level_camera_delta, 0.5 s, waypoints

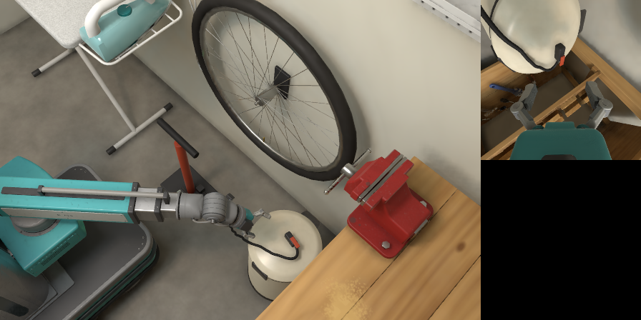R 52 1376 485, 71 71 -4, 59 -56 58, 70. Camera 1880, -1 89 46, 100 1 0

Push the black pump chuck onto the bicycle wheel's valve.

R559548489528492562474
